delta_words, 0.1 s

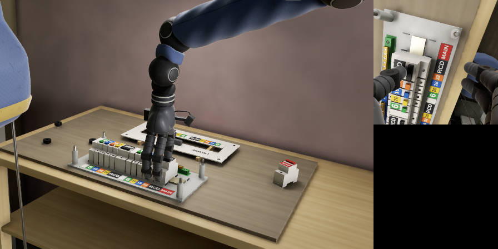R -32 503 1087, 2 100 9, -28 9 -96, 97, tips 0 -62 177, 15 57 178, -15 57 179. Base. Camera 598, 3 33 94, 100 -8 0

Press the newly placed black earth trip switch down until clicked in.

R left 1 down 15 near 7 tipnear 5 tipleft 1 close 14t500509502i500500500m500500500 B500500500
